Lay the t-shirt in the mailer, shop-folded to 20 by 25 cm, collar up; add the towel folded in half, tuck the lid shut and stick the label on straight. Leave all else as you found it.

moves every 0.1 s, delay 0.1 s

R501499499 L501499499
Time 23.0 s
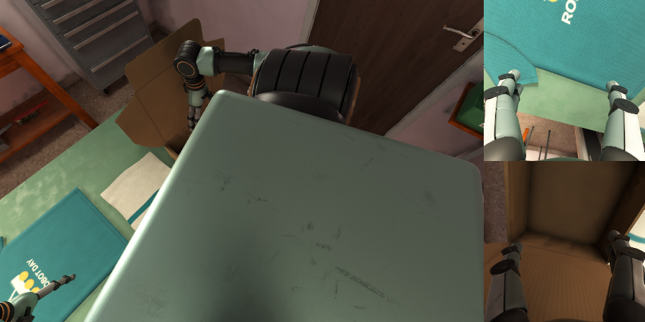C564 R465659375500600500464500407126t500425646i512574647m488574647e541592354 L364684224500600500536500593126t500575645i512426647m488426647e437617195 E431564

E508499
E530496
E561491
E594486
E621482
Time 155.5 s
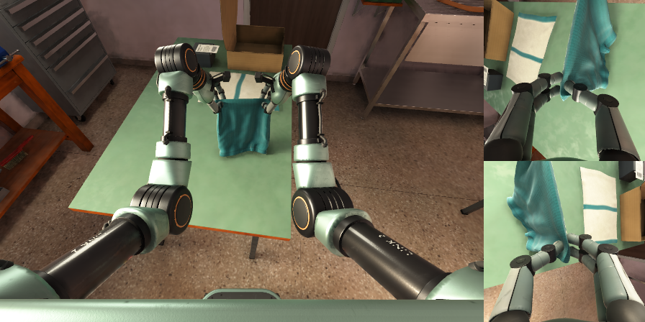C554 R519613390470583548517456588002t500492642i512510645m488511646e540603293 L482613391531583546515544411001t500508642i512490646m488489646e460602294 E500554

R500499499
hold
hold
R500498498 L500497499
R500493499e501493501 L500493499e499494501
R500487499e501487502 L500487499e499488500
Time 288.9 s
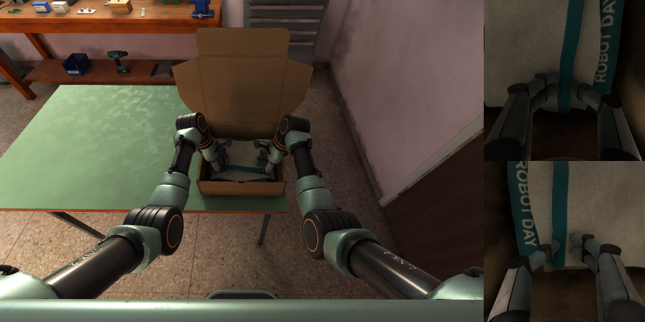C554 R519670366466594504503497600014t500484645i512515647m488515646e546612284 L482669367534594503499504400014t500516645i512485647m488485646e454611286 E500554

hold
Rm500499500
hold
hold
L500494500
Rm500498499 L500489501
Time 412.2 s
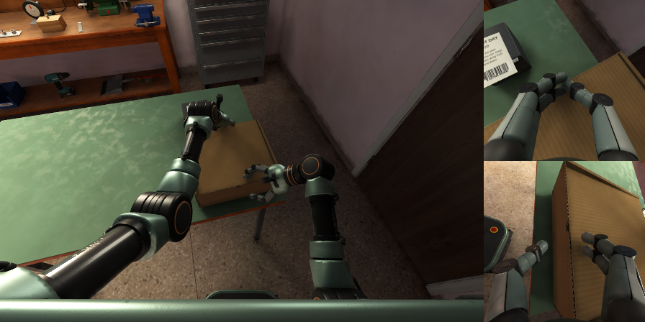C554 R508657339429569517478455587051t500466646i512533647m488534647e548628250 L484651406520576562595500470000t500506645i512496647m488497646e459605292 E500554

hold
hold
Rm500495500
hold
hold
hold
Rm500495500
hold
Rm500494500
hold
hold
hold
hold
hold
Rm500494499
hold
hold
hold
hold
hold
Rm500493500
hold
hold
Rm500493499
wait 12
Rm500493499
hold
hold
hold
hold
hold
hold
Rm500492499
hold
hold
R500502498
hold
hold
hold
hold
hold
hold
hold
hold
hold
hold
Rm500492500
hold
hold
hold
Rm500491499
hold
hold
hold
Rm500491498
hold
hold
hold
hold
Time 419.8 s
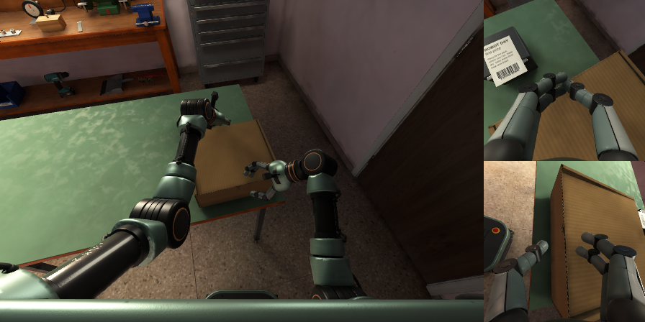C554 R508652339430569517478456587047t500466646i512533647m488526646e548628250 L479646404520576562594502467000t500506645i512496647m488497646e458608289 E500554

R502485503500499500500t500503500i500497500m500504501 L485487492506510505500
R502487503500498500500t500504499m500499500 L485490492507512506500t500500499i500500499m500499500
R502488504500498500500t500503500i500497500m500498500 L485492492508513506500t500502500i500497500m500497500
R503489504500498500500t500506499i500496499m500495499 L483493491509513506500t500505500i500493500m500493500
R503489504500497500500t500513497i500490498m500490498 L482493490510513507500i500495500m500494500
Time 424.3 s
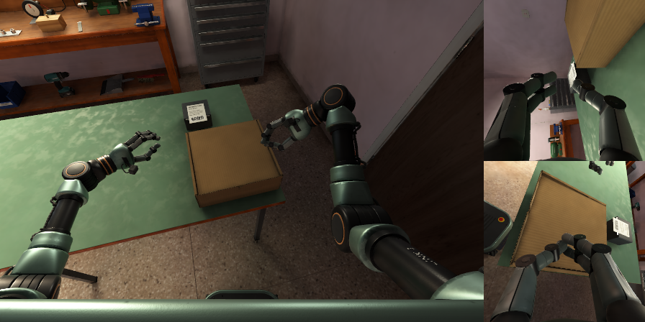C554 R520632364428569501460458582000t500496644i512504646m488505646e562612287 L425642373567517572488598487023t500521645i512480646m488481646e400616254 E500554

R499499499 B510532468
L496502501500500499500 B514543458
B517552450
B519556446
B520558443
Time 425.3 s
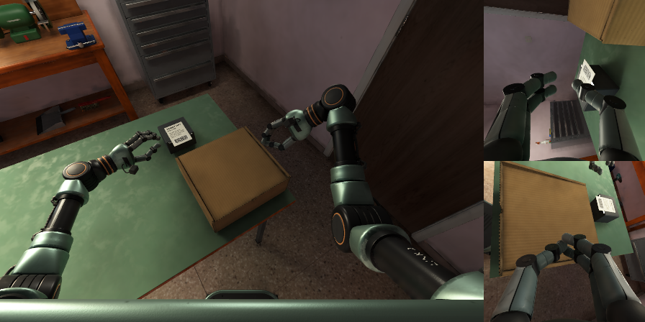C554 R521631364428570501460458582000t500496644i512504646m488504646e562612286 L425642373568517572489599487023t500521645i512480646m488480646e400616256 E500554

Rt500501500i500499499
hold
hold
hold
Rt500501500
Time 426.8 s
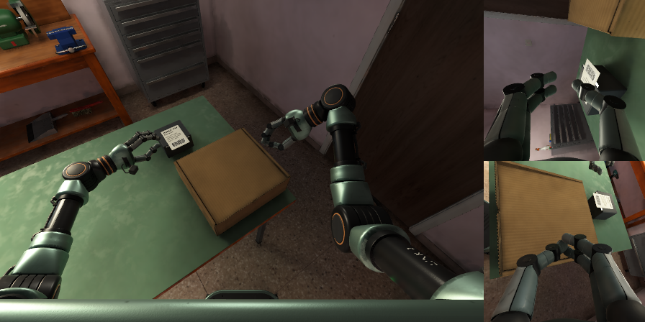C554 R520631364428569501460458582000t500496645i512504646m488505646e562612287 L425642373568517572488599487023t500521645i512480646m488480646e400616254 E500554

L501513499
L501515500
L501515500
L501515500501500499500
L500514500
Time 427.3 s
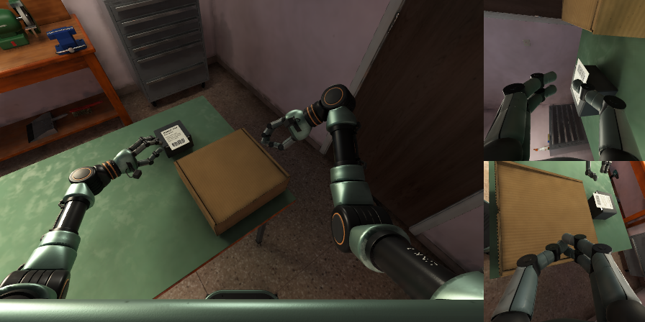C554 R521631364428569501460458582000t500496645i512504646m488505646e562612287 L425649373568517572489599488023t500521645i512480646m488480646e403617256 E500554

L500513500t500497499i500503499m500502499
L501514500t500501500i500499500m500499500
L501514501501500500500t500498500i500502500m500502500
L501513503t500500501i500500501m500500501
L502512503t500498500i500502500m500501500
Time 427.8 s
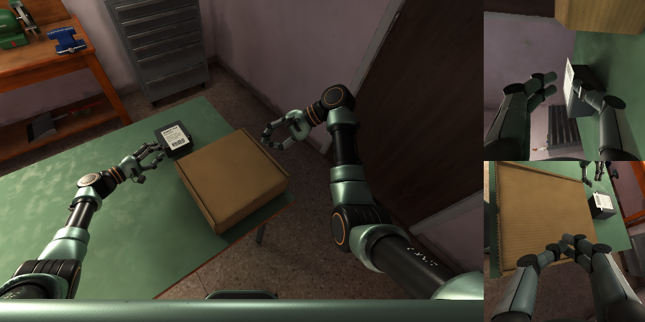C554 R520631364428569501460458582000t500496645i512504646m488505646e562612287 L425657374568515572490599489022t500520645i512481646m488481646e406618261 E500554

L503510503500500499500t500501500i500499500m500499500
L503507503t500501500i500501500m500501500
L504504503t500499500
L504502504t500499500
L504501504
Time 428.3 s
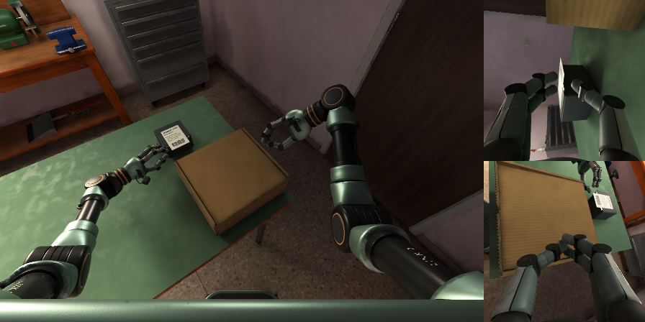C554 R520631364428569501460458582000t500496645i512504646m488505646e562612287 L426662376568514572491599490021t500520645i512482647m488482646e410617267 E500554

L503500502
hold
hold
L501499499501500500500
hold
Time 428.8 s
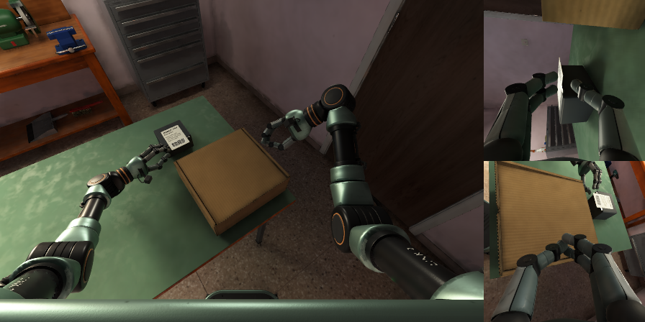C554 R520631364428569501460458582000t500496645i512504646m488505646e562612287 L427663378568514572491599490019t500519645i512482647m488482646e411616269 E500554

L501498499
hold
hold
L504498502
L507498506i500501500
L509498508i500501500
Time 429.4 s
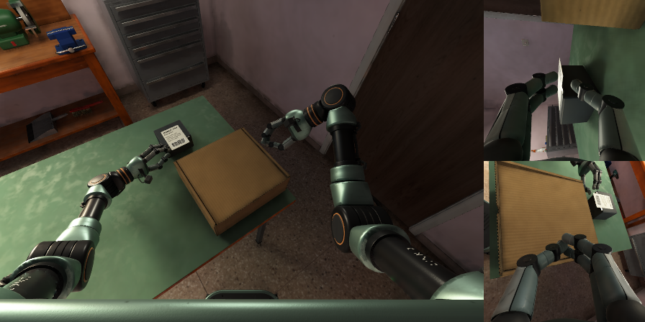C554 R520631364428569501460458582000t500496645i512504646m488505646e562612287 L428663378568514572491599490019t500519645i512482647m488482646e411616270 E500554

L509499508i500500501
L509499507501500499500i500499500
L509498507i500501500
L509498508i500500499m500501500
L508498507
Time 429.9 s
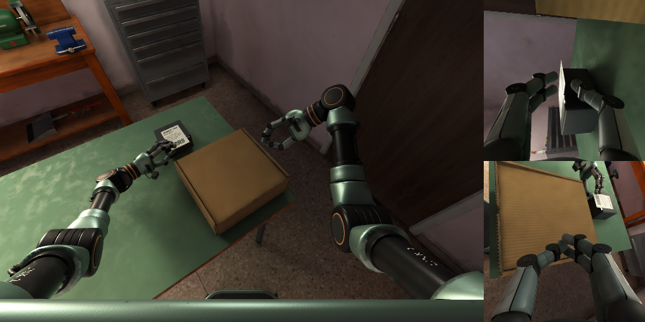C554 R520631364428569501460458582000t500496645i512504646m488505646e562612287 L432663383568512572492599491019t500519645i512483647m488482646e414614276 E500554

L505498504
L502499500
hold
Lt500497500i500503500m500502500
Lt500498500i500501500
Lt500498500i500502500
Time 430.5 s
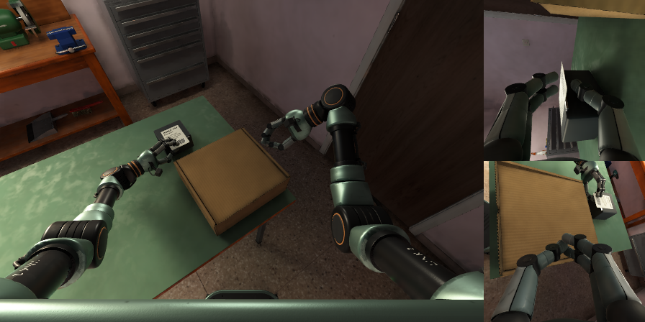C554 R520631364428569501460458582000t500496645i512504646m488505646e562612287 L434663385568512572492599491017t500518645i512484646m488484646e416613279 E500554

Lt500498500m500502500
Lt500494498i500504499m500505499
Ri500499500 Lt500500501i500499500m500501500
Lt500497499i500503499m500503499
Lt500500501i500501501m500500501
Lt500498499i500501500m500502500
Lt500494498i500504499m500505499
Lt500500501i500501500m500500501
Lt500499500i500501500m500501500
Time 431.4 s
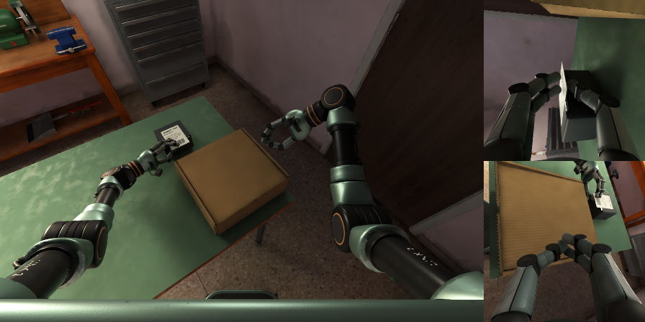C554 R520631364428569501460458582000t500496645i512505646m488505646e562612287 L434663385568512572492599491008t500513645i512487646m488488646e416613279 E500554

Lt500501502i500501501
Lt500499500i500501500m500502499
Lt500495498i500504499m500505498
Lt500496500i500504500m500504500
Lm500503501
Lt500498501i500503501m500498501
Lt500503500i500504500
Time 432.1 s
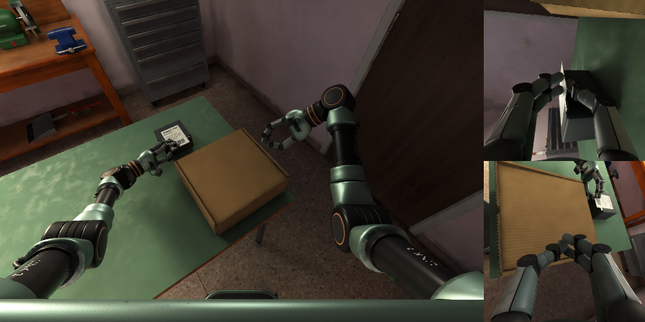C554 R520631364428569501460458582000t500496645i512505646m488505646e562612287 L434663385568512572492599491000t500508644i512491646m488492646e416613279 E500554

Lt500499500i500501500m500502500
Lt500495498i500503498m500506498
Lt500490496i500505497m500509497
Lt500490495i500507497m500509496
Lm500509496
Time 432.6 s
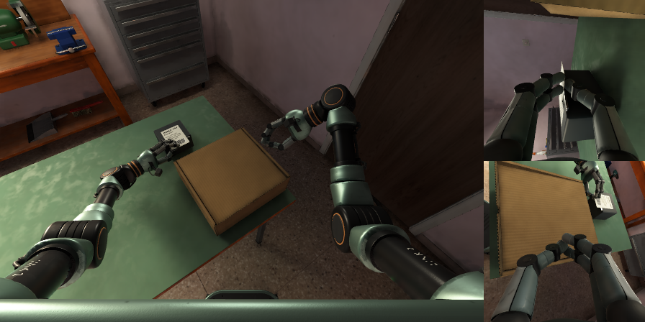C554 R520631364428569501460458582000t500496645i512505646m488505646e562612287 L434663385568512572492599491000t500508645i512493646m488492647e416613279 E500554

Li500507497m500509496
Lt500491496
hold
hold
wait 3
L500498498
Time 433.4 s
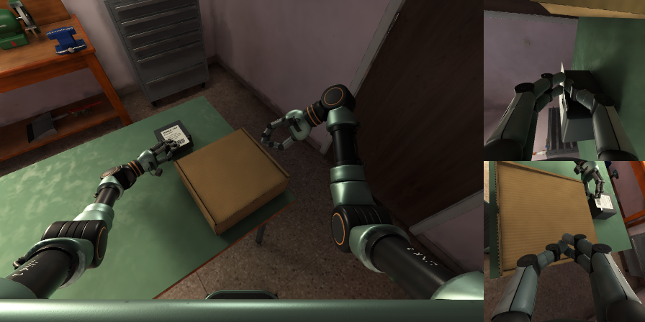C554 R520631364428569501460458582000t500496645i512505646m488505646e562612287 L434663385568512572492599491000t500506644i512494646m488493646e416613279 E500554

hold
hold
L500497498499499499500
L500495498498499497500
L500494498498500496500
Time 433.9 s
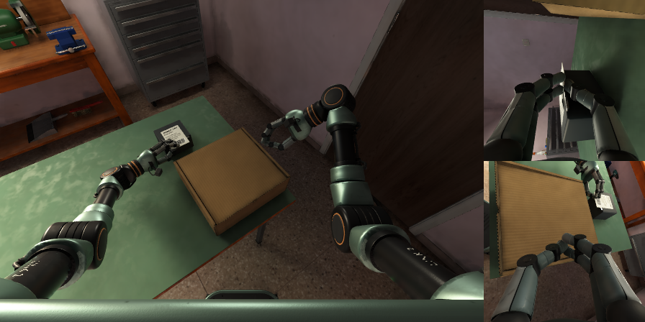C554 R520631364428569501460458582000t500496645i512505646m488505646e562612287 L434663385568512572492599490000t500506645i512494646m488493646e416613278 E500554

L500492498497500496500
L499491499496500495500
L499491499496500495500
L499490500496500494500
L500491500496500494500
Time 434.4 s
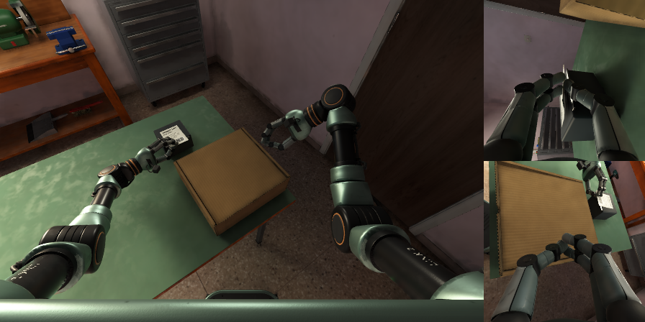C554 R520631364428569501460458582000t500496645i512505646m488505646e562612287 L434659385569511572501599484000t500506645i512494646m488493646e415614277 E500554

L500490501496500494500
L499491501496499495500
L499491501496499495500
L499491500496499494500
L499491501496499494500
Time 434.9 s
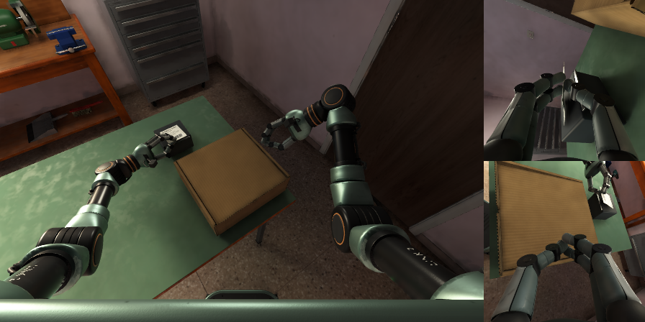C554 R520631364428569501460458582000t500496645i512505646m488505646e562612287 L433655386569509571511596476000t500506645i512494646m488493646e414614276 E500554

L498492501496500494500
Ri500498499 L499492502496500495500
L499494501497499496500
L500496500
L500497499499500499500
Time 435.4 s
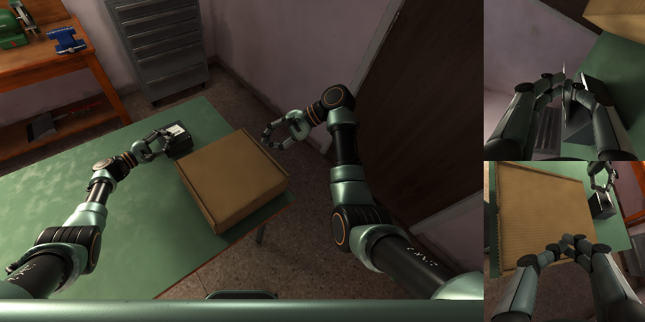C554 R520631364428569501460458582000t500496645i512504646m488505646e562612287 L432652388569508572521593469000t500506645i512494646m488493646e413613276 E500554

hold
hold
L500495500
L500491501
L500488500
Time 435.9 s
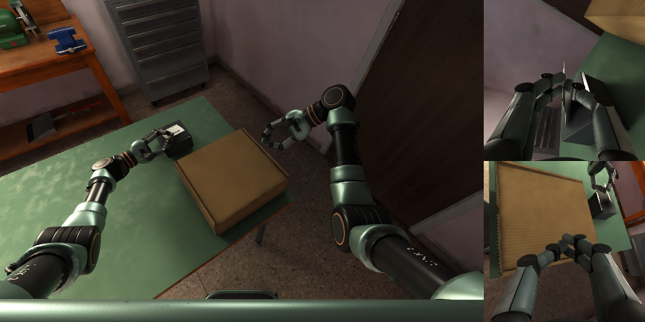C554 R520631364428569501460458582000t500496645i512504646m488505646e562612287 L432651388569508572522592468000t500506645i512494646m488493646e413613276 E500554

L500487499
L500486499
L500483499501500500500
L500482499
L501481498
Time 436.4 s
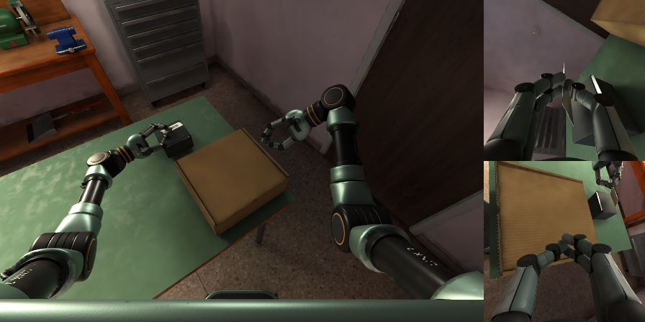C554 R520631364428569501460458582000t500496645i512504646m488505646e562612287 L432644388569508572522592469000t500506645i512494646m488493646e411614273 E500554

L502481498
Ri500499499 L502481498
L504483497
L506485495
L509487492
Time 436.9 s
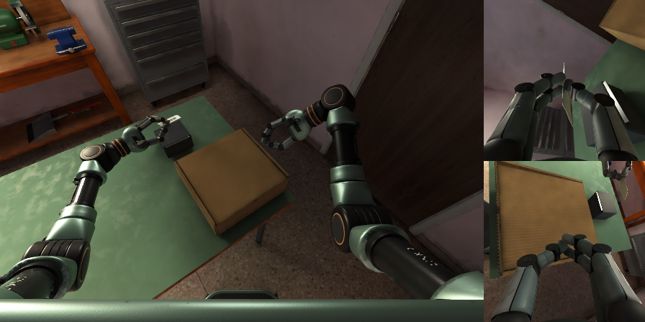C554 R520631364428569501460458582000t500496645i512504646m488505646e562612287 L432634388569508572522592469000t500506645i512494646m488493646e409615269 E500554

L512487490
L514487488
L514489488501500500500
L510493491
hold
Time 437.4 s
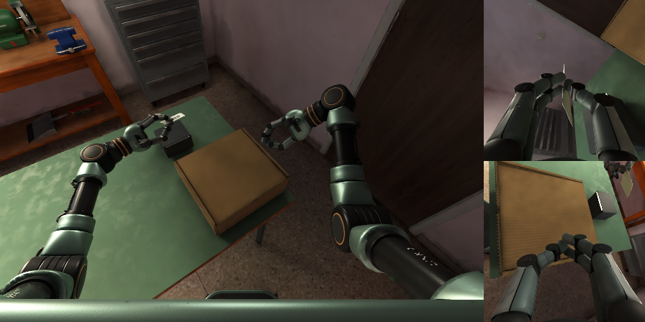C554 R520631364428569501460458582000t500497645i512505646m488505646e562612287 L438629384569508572522592469000t500506645i512494646m488493646e408618262 E500554

hold
hold
hold
hold
L510499494
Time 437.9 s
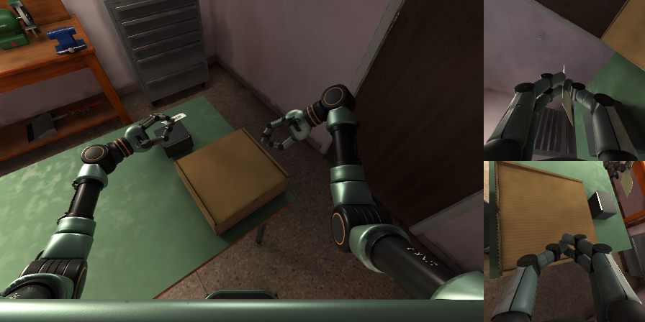C554 R520631364428569501460458582000t500497645i512505646m488505646e562612287 L439628382569507572522593470000t500506645i512494646m488493646e409619261 E500554

L519499490
L522499488499500500500
L521499487
L521500487
L521500487
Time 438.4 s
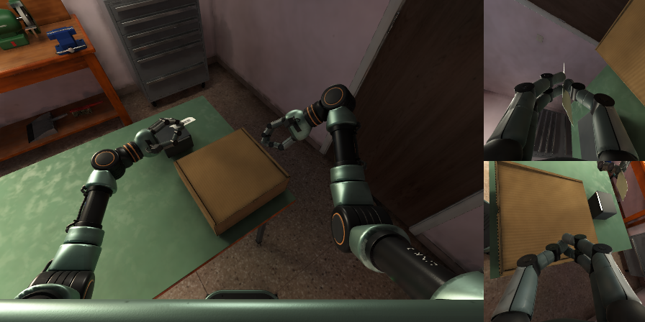C554 R520631364428569501460458582000t500497645i512505646m488505646e562612287 L449628377569508572522592469000t500506645i512494646m488493646e412622256 E500554

L520499488
L520500487499500499500
L520500487
L519500487
L518500487500501500500
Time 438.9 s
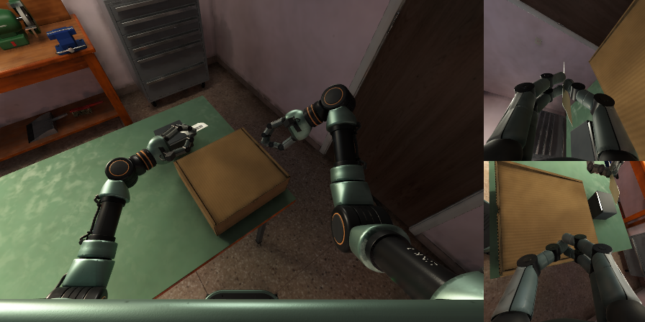C554 R520631364428569501460458582000t500497645i512505646m488505646e562612287 L459629372569508572523592468000t500506645i512494646m488493646e419626250 E500554

L518500487
L517501486
L517501486499500499500
L517501486
L517501486
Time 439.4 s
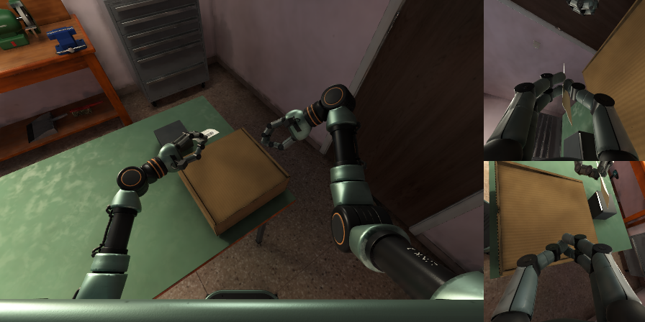C554 R520631364428569501460458582000t500497645i512505646m488505646e562612287 L469630364569508572524591467000t500506645i512494646m488493646e427628243 E500554

L517502486
L517503486
L516503486
L515503487499501500500
L516503486
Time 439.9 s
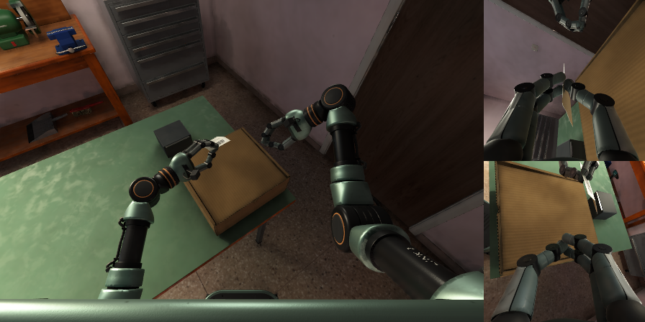C554 R520631364428569501460458582000t500497645i512505646m488505646e562612287 L478631357570508571524591467000t500506645i512494646m488493646e436629236 E500554

L515504486
L514504486500500499500
L515504486
L514504486
L512504486
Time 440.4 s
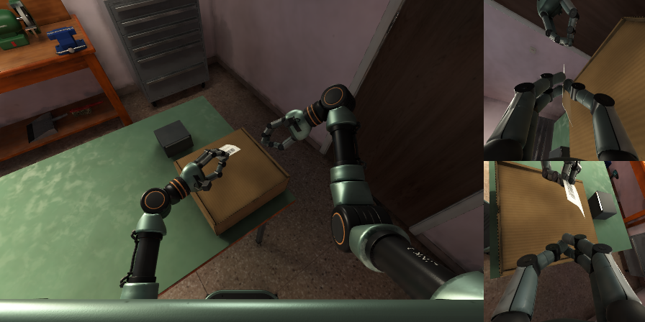C554 R520631364428569501460458582000t500497645i512505646m488505646e562612287 L486634350570508571524591466000t500506645i512494646m488493646e445629229 E500554

L507502491
hold
hold
L500500500
hold
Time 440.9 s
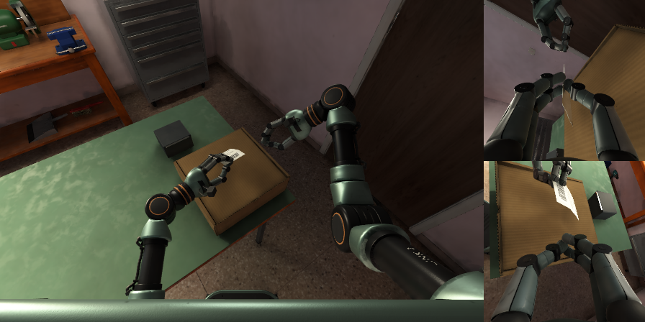C554 R520631364428569501460458582000t500497645i512505646m488505646e562612287 L489635347570508571524591466000t500506645i512494646m488493646e450628226 E500554

hold
hold
hold
hold
R495501500 L499501499500501500500
R490504500499499500500 L499503499
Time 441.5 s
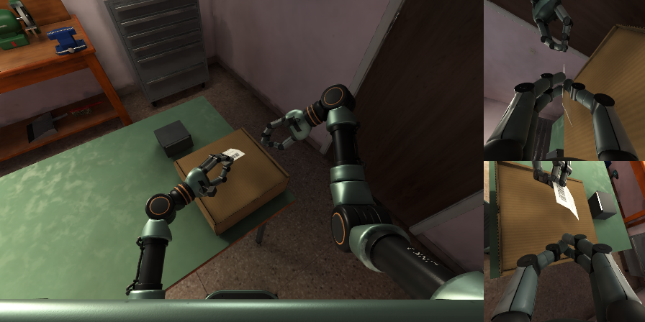C554 R520632364428569501460458582000t500497645i512505646m488505646e562612287 L489635347570508571524591466000t500506645i512494646m488493646e450628226 E500554

R487505500499499501500 L499504500500501500500
R488504501499499501500 L499505500500502500500
R488504501 L500505499
R488504501 L500504499500501500500
R489505500499500501500 L500503499
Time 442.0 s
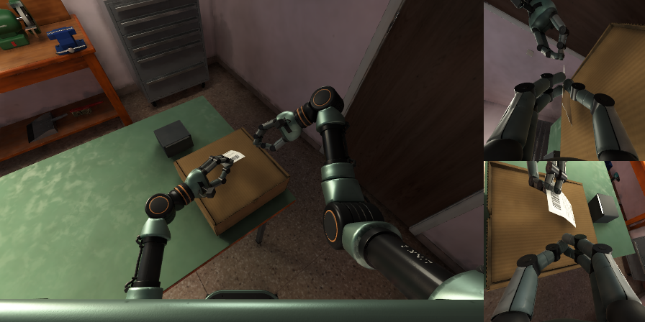C554 R514635365427569498459459582000t500497645i512505646m488505646e557611288 L489638347572508569523591465000t500506645i512494646m488493646e448629227 E500554

R488504500499499501500 L500504499
R488504501499499500500 L500504499
R489504501499499500500 L500504499
R489505500499499501500 L500504499
R488505500 L500503499
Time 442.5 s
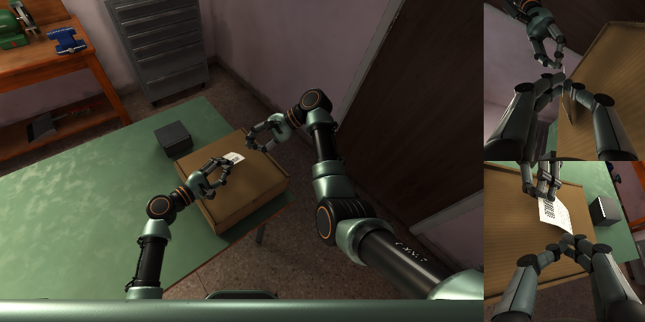C554 R508637366427568496459460582000t500497645i512505646m488505646e553609290 L489641347572508569523591465000t500506645i512494646m488493646e447629228 E500554

R489504501499500501500 L500503499
R489504501 L500503499
R488504501499499500500 L501502498
R488505500499499500500 L501501498499500500500
R489505500499499501500 L501502497
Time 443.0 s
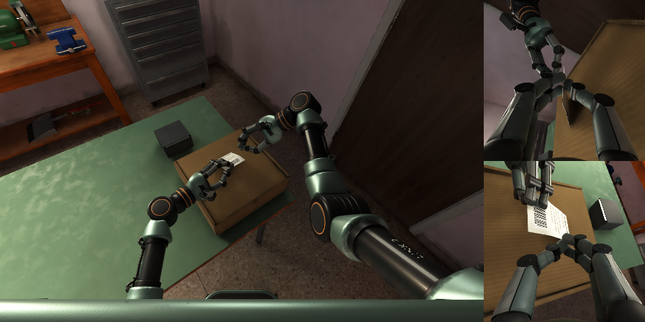C554 R501641367426567493458462582000t500497645i512505646m488505646e550607291 L489643347572509569523591464000t500506645i512494646m488493646e447629228 E500554

R488504500 L501502497
R488503501 L502501497500500499500
R490504501499499500500 L502500497499500499500
R494503500
hold
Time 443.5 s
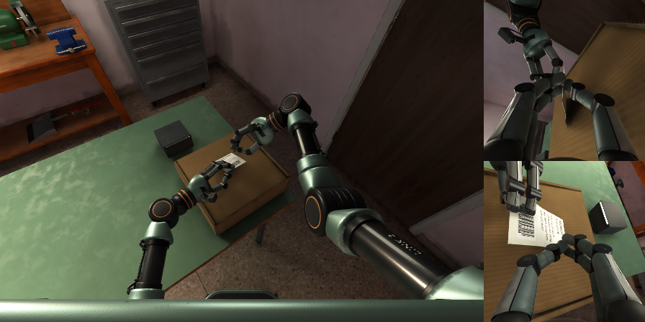C554 R495644368425566490457463582000t500497645i512505646m488505646e547604294 L490644346572509569524590463000t500506645i512494646m488493646e448629227 E500554

hold
hold
R495502497501498501500
R490505495502495501500
R489506495502493500500
R491506495502494500500
